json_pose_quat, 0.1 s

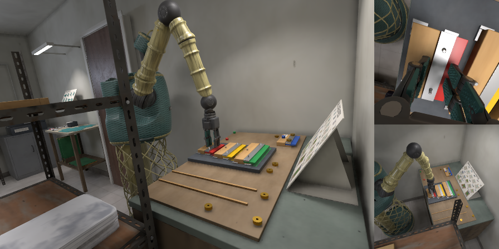R 512 -382 77, 0 0 -100, 88 -47 0, 37. Camera 563 -1425 404, -17 97 -19, 98 15 -12
{"arm": {"position": [0.512, -0.382, 0.077], "rotation": [0.000, -0.858, -0.514, -0.002], "gripper": 0.037}}

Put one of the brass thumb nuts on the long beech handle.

{"arm": {"position": [0.512, -0.382, 0.079]}}
